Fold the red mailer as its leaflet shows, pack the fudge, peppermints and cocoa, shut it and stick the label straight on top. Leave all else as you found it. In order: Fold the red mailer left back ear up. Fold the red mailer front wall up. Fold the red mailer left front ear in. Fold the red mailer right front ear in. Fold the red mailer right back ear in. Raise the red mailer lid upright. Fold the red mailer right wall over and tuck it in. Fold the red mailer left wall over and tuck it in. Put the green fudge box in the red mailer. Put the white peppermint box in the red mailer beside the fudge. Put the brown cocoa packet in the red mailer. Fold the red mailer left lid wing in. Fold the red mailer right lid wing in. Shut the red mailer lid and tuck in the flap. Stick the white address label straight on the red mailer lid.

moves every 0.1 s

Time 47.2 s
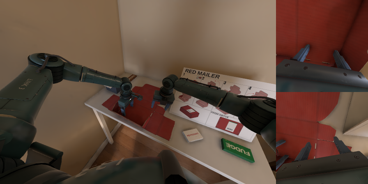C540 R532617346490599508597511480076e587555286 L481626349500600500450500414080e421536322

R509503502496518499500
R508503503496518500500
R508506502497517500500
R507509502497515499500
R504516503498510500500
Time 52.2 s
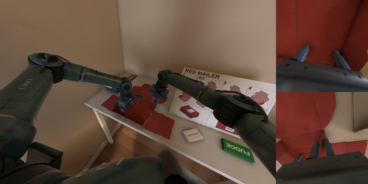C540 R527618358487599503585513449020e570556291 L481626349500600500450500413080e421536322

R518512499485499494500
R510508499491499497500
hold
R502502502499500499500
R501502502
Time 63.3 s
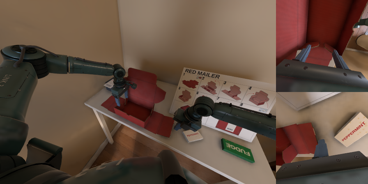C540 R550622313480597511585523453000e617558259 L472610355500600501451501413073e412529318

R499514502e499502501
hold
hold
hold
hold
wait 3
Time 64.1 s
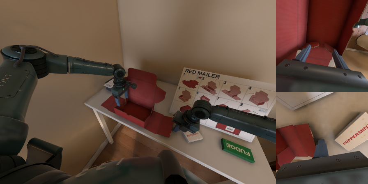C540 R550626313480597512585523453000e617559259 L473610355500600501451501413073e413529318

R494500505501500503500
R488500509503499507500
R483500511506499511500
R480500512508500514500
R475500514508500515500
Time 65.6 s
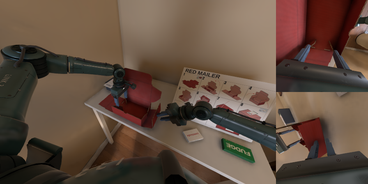C541 R528612325438570534562571466029e617565255 L471610355498600500451499413075e413529318

R492497507500500500520
R492500506
R492500507500501500516
R490499508
R487498509500500499505
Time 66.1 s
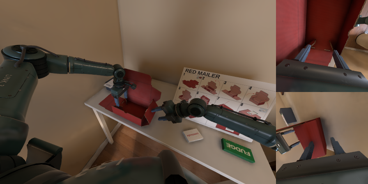C541 R523610328438570535562571466056e614566260 L471611355498600500451499413075e413529318

R484496510
R482494511
R481498512
R482503511
R489507508501501493500
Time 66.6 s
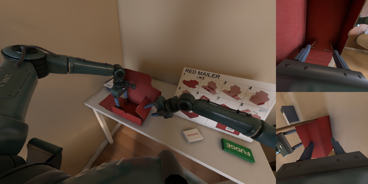C541 R513609334439571535563570467058e607567268 L471611355498600500451499413075e413529318

R496510504502501486495
R500510502502501484500e488490515
R501512502502501483500e487488516
R502512503503502483500
R502512503503502483495
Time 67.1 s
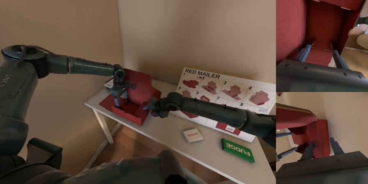C541 R512612335463583542580551468049e600562276 L471611355498600500451499413076e413529318

R502511503503503483500
R504512504503503482500
R505513504503504483500
R507515504502506483493
R508518504502506482500
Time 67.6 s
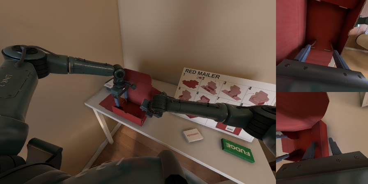C540 R512614337490585551589531466045e589559284 L472611355498600500451500413075e413530318

R512522505501507481494
R514524504500508480500
R517526503499509479500e472501510
R519527503499510479500e471501509
R521529502498510480479
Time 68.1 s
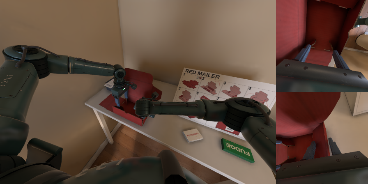C540 R511614340518579559590512457040e575557290 L472611355499600500451500413075e414530319

R523528499496507485500
R528528497494505490490
R529527496493504492490
R529526495492504492490
hold
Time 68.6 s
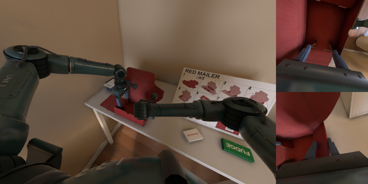C540 R513614339521576561589510456037e574557291 L474611354501600499451500413072e414530319

R525525496
hold
hold
hold
hold
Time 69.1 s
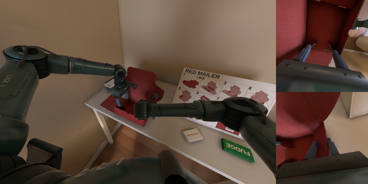C540 R513614339521576561589510456037e574557290 L474611354501600499451500413073e414530319

hold
hold
hold
hold
hold
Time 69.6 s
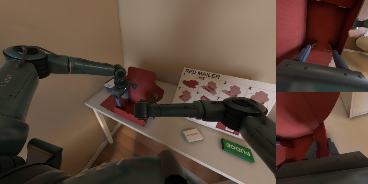C540 R513614339521577561589510456036e574557290 L474611354501600499451500413073e414530319

hold
hold
hold
hold
hold
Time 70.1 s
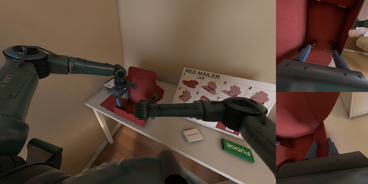C540 R513615339521577560589510456036e574557290 L474611354501600499451500413073e414530319

hold
R518518498492503493510
R511512499492502495504 L491514502
R500507502494500497500 L491514502
R497503502494499498500 L491514502
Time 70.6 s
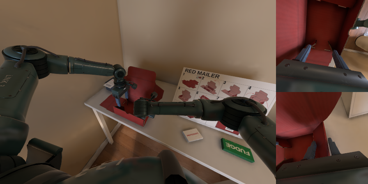C540 R513614339522579558590507456040e573557290 L473611354501600499451500413073e413530318

R496501501494496504500 L491514502
R496501500494494510503 L490514503
R497500499495494513500e525500492 L491515502
R498499499495494514506 L492515501
R498498499495494514500 L491515501
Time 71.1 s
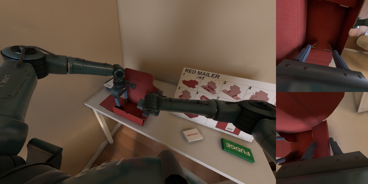C540 R511613338497586551591523465049e582557287 L472611355501600500451500413073e412530318

R497499499496494515500 L490515502
R498500500497495515500
R499499500497496515504
R498499500496496515500
R498499500497496515500
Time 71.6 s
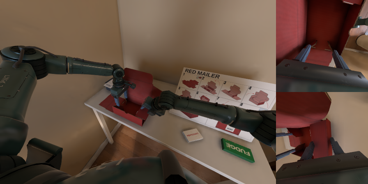C540 R510612337468584544583547471053e594562280 L472611355501600500451500413073e412530318

R498499500497496516500e517506486
R499499500497497514500
R499500501498498509500
hold
R499501502500500500500
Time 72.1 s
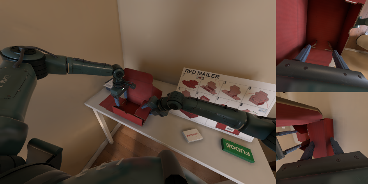C540 R510611337452578540575560473053e600564275 L472611355501600500451501413073e412530318

hold
L494516500
R496502503 L496516499
R494502503 L498516498
R494503503
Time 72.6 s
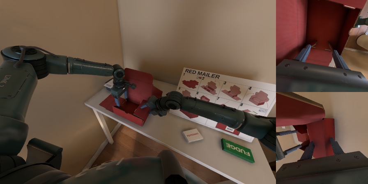C540 R509611337453578540576559473053e599564275 L472611355500600501451501413073e412530318

R494503503500501499500
R496507504499502494503
R498510505498502488494
R499511506500502486500 L498516498
R500511506503503486500
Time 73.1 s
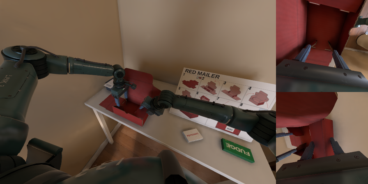C540 R509614338469586542584545469053e593563281 L472611355499600501451500413074e412530318

R501510506504503486500
R500510507504503486493
R501511507504504485500e479494512
R500509508504504486500e477494512
R501509508504504487500e477497510 L498516498
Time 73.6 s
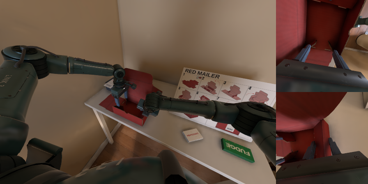C540 R510617340498587549591522465043e582559287 L472611355499600501451500413074e413530318

R501509508504504488500
R501506506503503492500
R500504505
hold
hold
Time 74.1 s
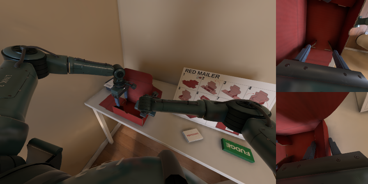C540 R510618341508585552591515462043e576559289 L472611355499600500451500413074e412530318

R501505505502502495494
R503507507503504490500
R504507507504505488500
R503506507504505489490
R505505504502503493490
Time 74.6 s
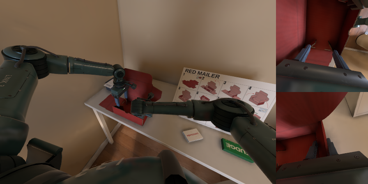C540 R512620343527579554589500455031e567559291 L472611355499600500451500413074e413530318

R505502501501501498490
R507501500501500500490
R508500499501500500490
R508500499500500499490
R506500500500501498490
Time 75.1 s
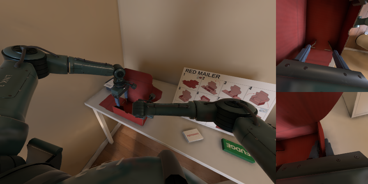C541 R514620341527579556589501455017e569559290 L472611355499600500451500413074e413530318

R505500501500501498491
R504500501499501499492
R504500502499501499492
R504500502500500499493
R503500502500500499494
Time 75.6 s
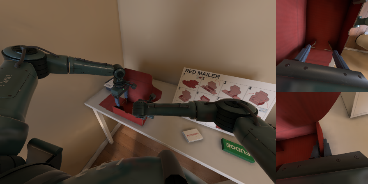C541 R515620341527579555589501455011e570559291 L472611355499600500451500413074e413530318

R503500502500500499497
R502502502500500499497
R502506503e497499501
R502510503
R501514503
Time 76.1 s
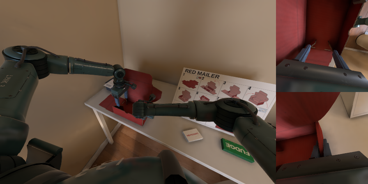C540 R515621342528578556589501455010e569559291 L472611355499600500451500413074e413530319

R501518503
R500520503
R500523503
R500526503
R499525503
